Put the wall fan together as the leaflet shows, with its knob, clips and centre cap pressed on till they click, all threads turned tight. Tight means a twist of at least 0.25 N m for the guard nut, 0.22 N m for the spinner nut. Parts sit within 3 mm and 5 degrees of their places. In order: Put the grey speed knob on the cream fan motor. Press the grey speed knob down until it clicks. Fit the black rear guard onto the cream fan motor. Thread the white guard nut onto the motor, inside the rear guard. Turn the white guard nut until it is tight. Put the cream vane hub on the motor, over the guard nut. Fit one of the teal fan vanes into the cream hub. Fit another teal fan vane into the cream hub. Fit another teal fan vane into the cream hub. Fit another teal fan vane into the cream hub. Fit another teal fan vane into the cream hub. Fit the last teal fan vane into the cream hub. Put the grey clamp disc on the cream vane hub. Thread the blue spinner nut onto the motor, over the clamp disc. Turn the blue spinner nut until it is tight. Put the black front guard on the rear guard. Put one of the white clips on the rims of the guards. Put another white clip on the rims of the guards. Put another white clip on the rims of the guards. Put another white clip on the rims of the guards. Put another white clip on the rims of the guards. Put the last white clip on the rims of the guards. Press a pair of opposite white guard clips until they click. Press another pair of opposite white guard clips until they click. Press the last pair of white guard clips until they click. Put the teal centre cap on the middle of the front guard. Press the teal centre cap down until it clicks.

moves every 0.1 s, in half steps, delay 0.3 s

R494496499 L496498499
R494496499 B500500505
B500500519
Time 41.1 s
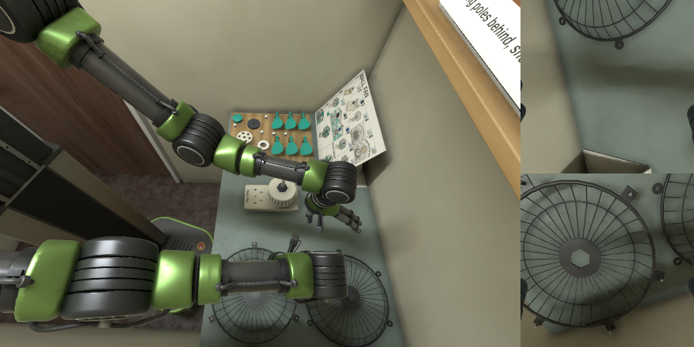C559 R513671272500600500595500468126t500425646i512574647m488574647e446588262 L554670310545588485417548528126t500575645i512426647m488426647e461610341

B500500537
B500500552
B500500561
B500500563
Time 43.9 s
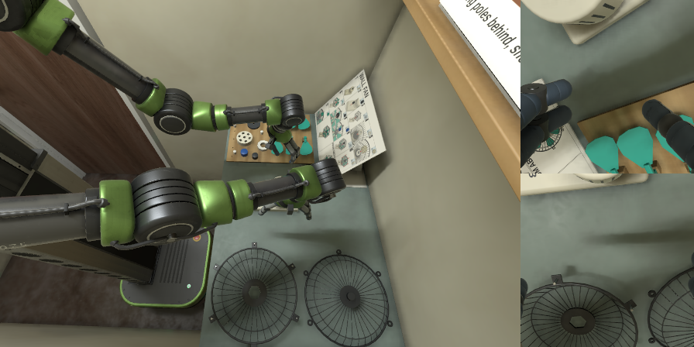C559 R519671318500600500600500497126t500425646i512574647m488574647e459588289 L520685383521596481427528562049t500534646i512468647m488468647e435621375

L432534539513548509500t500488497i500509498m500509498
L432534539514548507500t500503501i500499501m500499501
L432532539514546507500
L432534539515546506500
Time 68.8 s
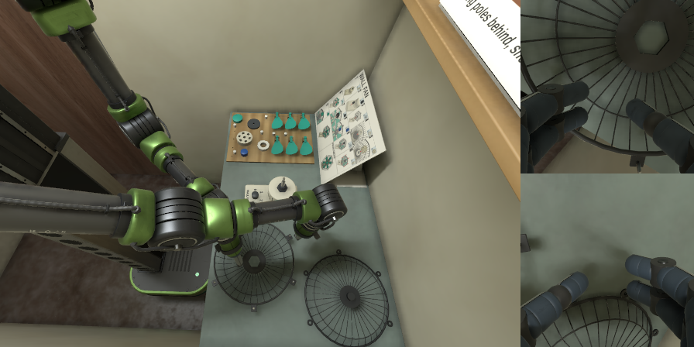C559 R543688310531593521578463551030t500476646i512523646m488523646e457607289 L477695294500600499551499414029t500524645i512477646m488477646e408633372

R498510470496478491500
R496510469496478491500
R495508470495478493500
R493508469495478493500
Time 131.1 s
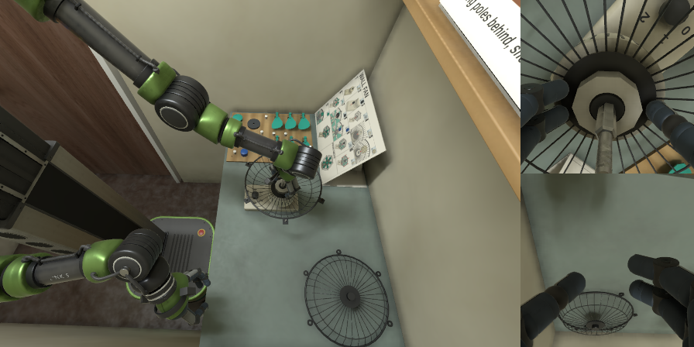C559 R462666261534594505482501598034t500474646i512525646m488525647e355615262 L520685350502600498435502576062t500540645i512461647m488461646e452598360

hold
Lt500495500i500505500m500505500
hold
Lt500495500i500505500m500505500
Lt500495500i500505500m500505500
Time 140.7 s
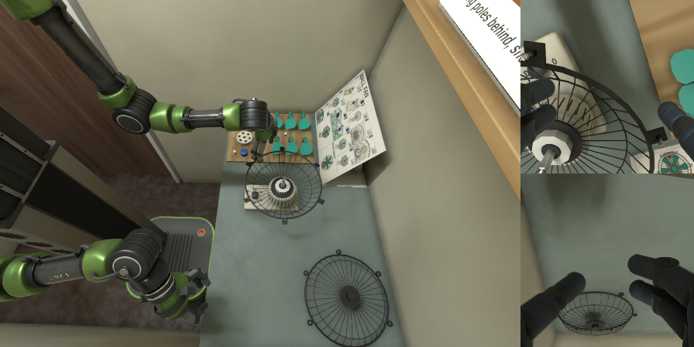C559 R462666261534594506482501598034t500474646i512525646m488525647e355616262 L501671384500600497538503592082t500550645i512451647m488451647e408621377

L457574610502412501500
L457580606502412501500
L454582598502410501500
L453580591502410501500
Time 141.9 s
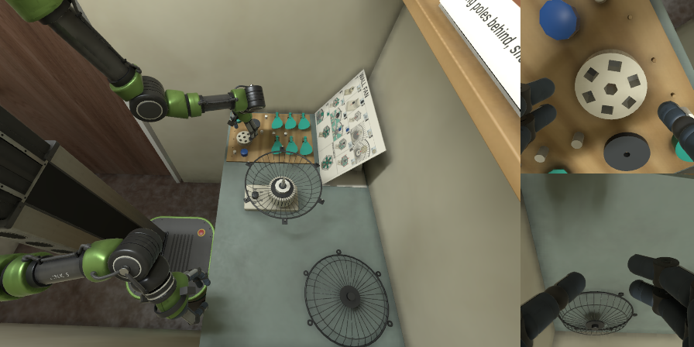C559 R462666261534594505482501598034t500474646i512525646m488525647e355616262 L481699426502600499423502564082t500550645i512451647m488451647e416618387

L498526499
L499552497
L499564497498500499500
L498558499
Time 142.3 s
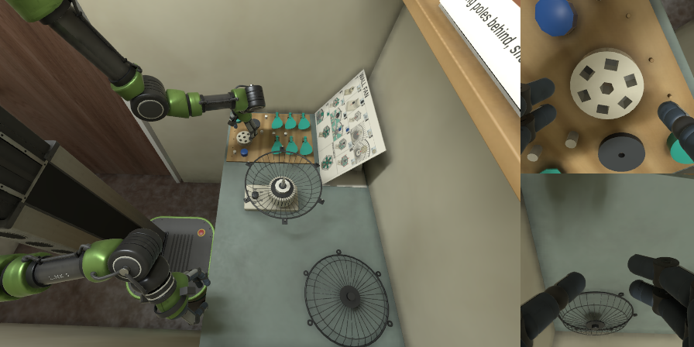C559 R462666261534594505482501598034t500474646i512525646m488525647e355616262 L481700427501600499422501563082t500550645i512451647m488451647e417618387

L498538499
L496518498500498500500
hold
L498500499
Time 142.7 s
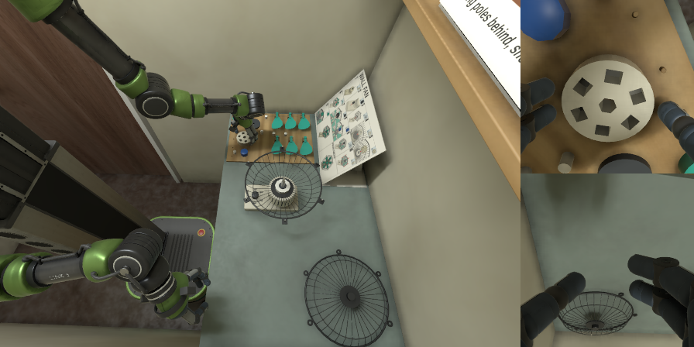C559 R462666261534594505482501598034t500474646i512525646m488525647e355616262 L481710426501600499422502563082t500550645i512451647m488451647e421617389

hold
hold
hold
Lt500494500i500505500m500505500
hold
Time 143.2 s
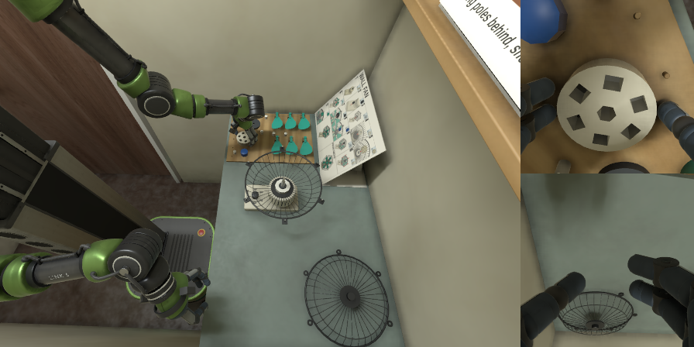C559 R462666261534594505482501598034t500474646i512525646m488525647e355616262 L481711426501600499422502562082t500550645i512451647m488451647e421617389

Lt500494500i500505500
Lt500495500i500505500m500505500
Lt500495500i500505500m500505500
Lt500500501i500505500m500500499
Lt500496500i500503500m500503500
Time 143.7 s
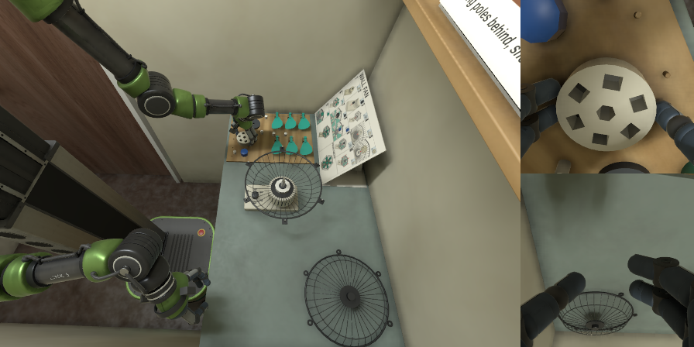C559 R462666261534594505482501598034t500474646i512525646m488525647e355616262 L481711426501600499422502562069t500543645i512457647m488457647e421617389

Lt500487498i500508499m500509499
Lt500479497i500514499m500515499
Lt500479496i500516498m500516498
L501486494500504500500t500479496i500517498m500518498
L505464482500512500500i500518498
L511444465500522500500
L518430448500534500500
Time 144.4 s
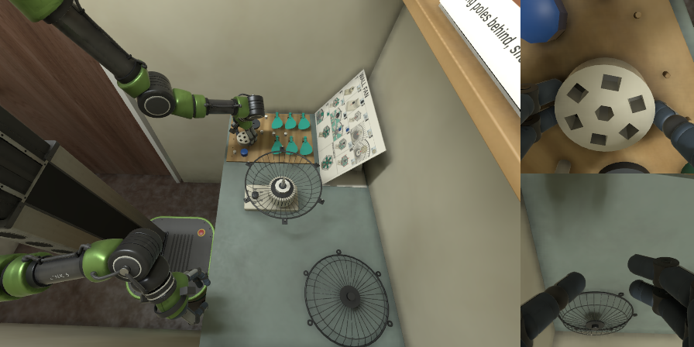C559 R462666261534594505482501598034t500474646i512525646m488525647e355616262 L481710426501600499422502563066t500541645i512458646m488457646e421617389

L525422434500542500500
L528416424500546500500
L531412422500548500500
L531408419500548500500
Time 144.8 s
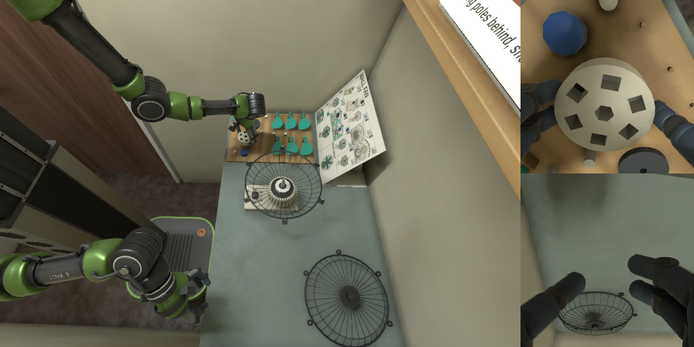C559 R462666261534594505482501598034t500474646i512525646m488525647e355616262 L484701419501600499433502574066t500541645i512458646m488457646e416619385

L533406418500548500500
L537406415500548500500
L541412411498548499500
L547420409498548499500
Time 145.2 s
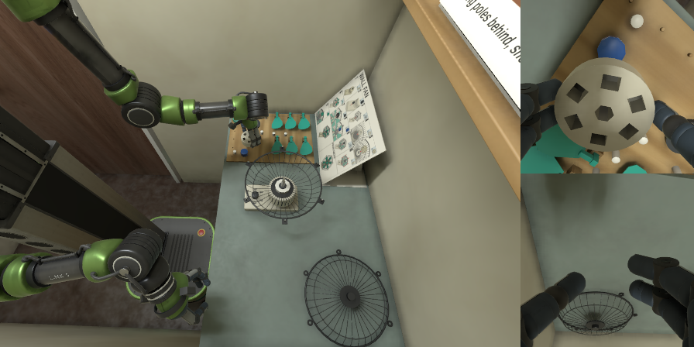C559 R462666261534594505482501598034t500474646i512525646m488525647e355616262 L489686407501600499455501589066t500541645i512458646m488457646e412620380

L552434408497548501500
L558450404499548502500
L560460401500548500500
L561466399499548497500
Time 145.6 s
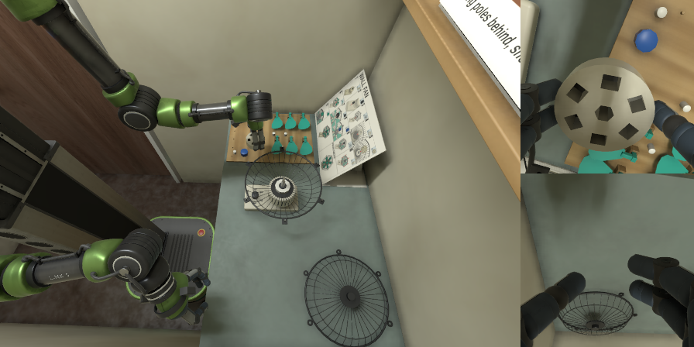C559 R462666261534594505482501598034t500474646i512525646m488525647e355616262 L497673392500600498480502598066t500541645i512458646m488457646e414619377

L558468397499548497500
L557470394499548497500
L554476391499548497500
L553488388498548499500
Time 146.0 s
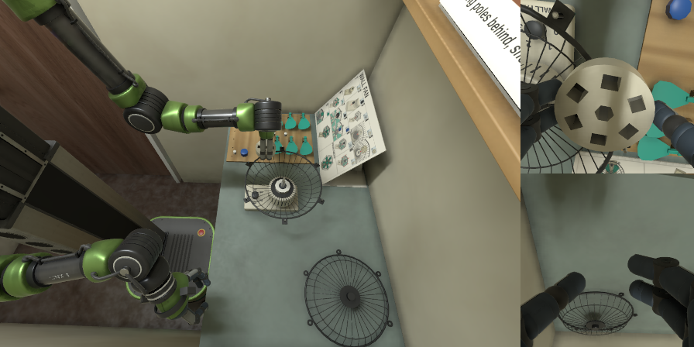C559 R462666261534594505482501598034t500474646i512525646m488525647e355616262 L507668376500600499507501600066t500541645i512458646m488457646e420618373

L551496393500544500500
L542504409499536502500
L529506434499526502500
L517504464
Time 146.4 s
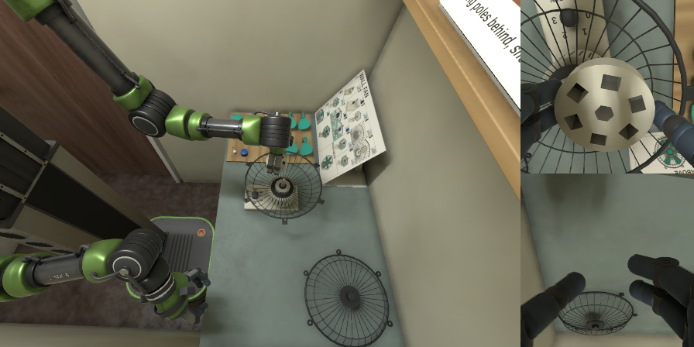C559 R462666261534594505482501598034t500474646i512525646m488525647e355616262 L516665359500600499533501595066t500540645i512458646m488457646e427614367

hold
hold
hold
hold
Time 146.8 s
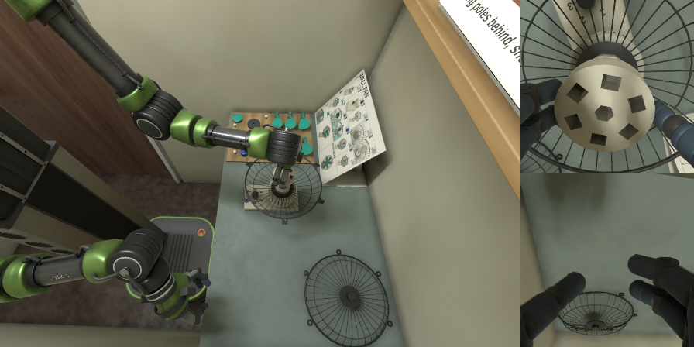C559 R462666260534594506482501598034t500474646i512525646m488525647e355616262 L520666350498600499543502590066t500540645i512458646m488457646e432612364

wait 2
L497500501
L499502502
L498506504498498499500
L498510504
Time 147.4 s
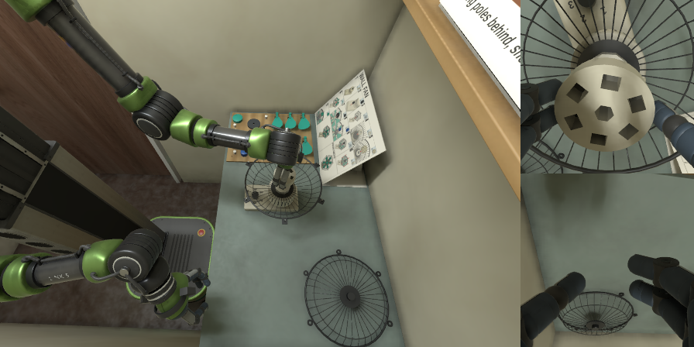C559 R462666261534594506482501598034t500474646i512525646m488525647e355616262 L520666350499600498543502590066t500540645i512458646m488457646e432612364

L499512502
L497514501
L497514501
L497514501
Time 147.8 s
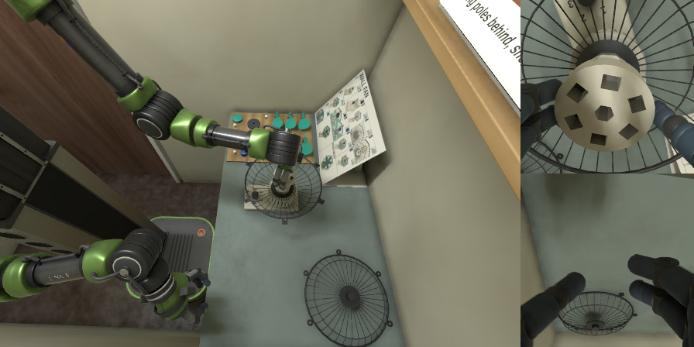C559 R462666261534594506482501598034t500474646i512525646m488525647e355616262 L520668351499600498542503591066t500540645i512458646m488457646e431612364

L497514501
L497514501
L497514501
L497514501
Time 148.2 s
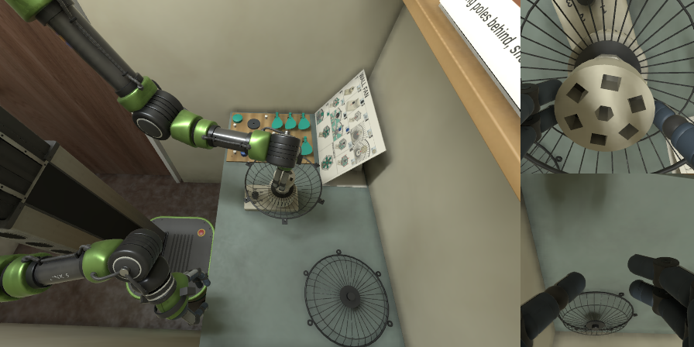C559 R462666261534594506482501598034t500474646i512525646m488525647e355616262 L520670351499600498542503591066t500540645i512458646m488457646e431612364

L497512501
L497510501
L500506500
L500504500
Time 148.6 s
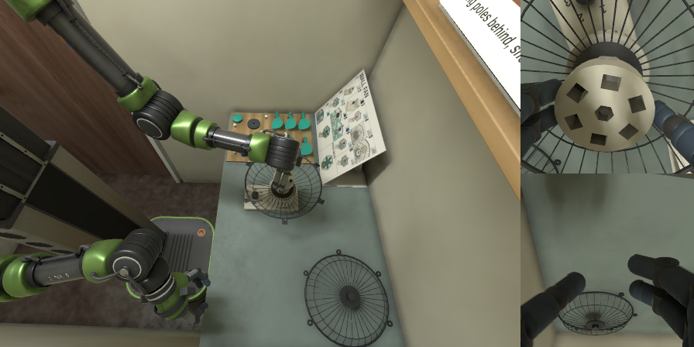C559 R462666261534594506482501598034t500474646i512525646m488525647e355616262 L520673351499600498542503591066t500540645i512458646m488457646e431612364

L500504500
L497504501
L497504501
L497504501
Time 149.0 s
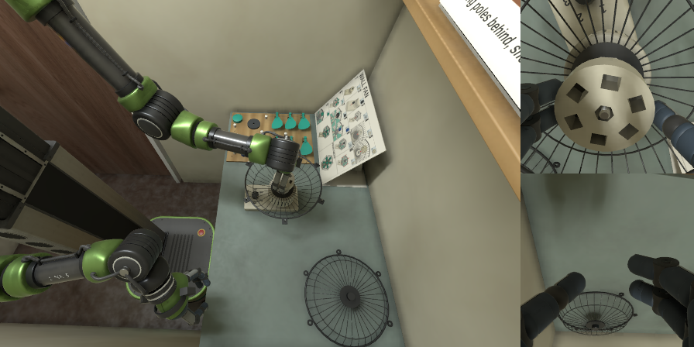C559 R462666261534594506482501598034t500474646i512525646m488525647e355616262 L520674351499600498542503591066t500540645i512458646m488457646e432612364

L497504501
L497506501
L497508501
L497510501
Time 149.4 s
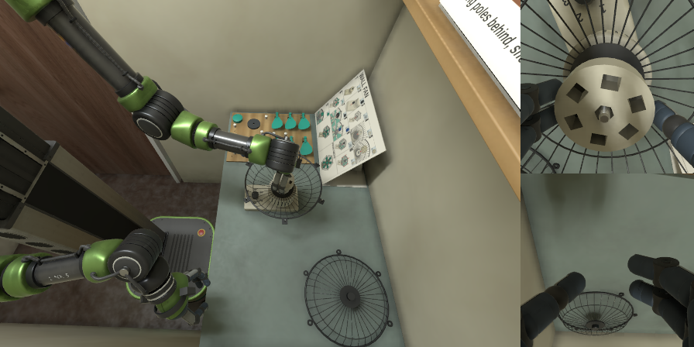C559 R462666261534594506482501598034t500474646i512525646m488525647e355616262 L520675351499600498542503591066t500540645i512458646m488457646e432612364

L497512501
L499512502500498500500
L499514502
L499514502
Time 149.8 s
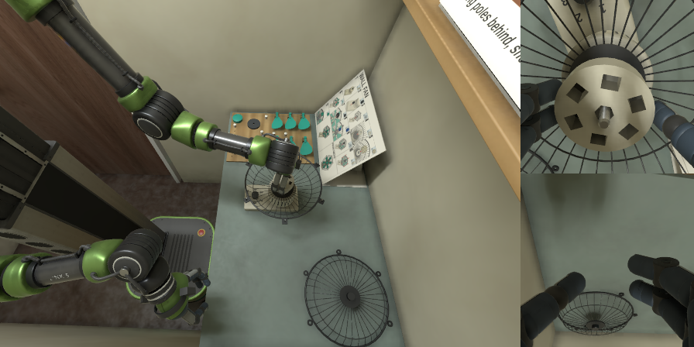C559 R462666261534594506482501598034t500474646i512525646m488525647e355616262 L520677351499600498542503591066t500540645i512458646m488457646e432612364

L498514499500498500500
L498514499
L497512501
L497508501
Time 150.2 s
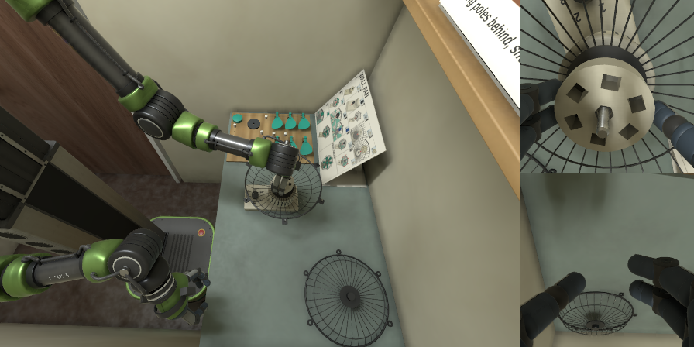C559 R462666261534594506482501598034t500474646i512525646m488525647e355616262 L520679351499600498541503591066t500540645i512458646m488457646e432612364

hold
L497502501
hold
hold
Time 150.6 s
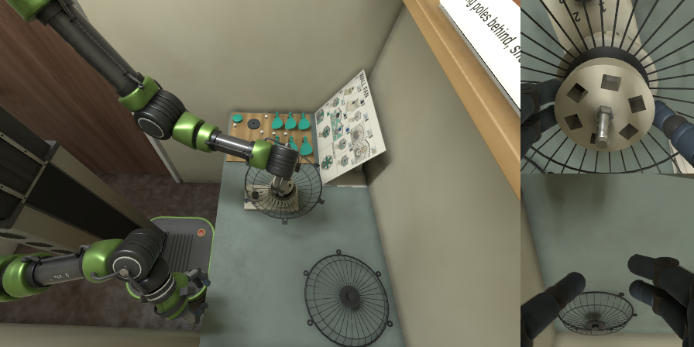C559 R462666261534594506482501598034t500474646i512525646m488525647e355616262 L520681351499600498541503591066t500540645i512458646m488457646e433612364

hold
Lt500489498i500510499m500510499
Lt500499500i500501500m500501500
Lt500501500i500499500m500499500
Lt500502500i500497500m500497500
Lt500503500i500496500m500496500
hold
Lt500503500i500499500m500499500
Lm500501500
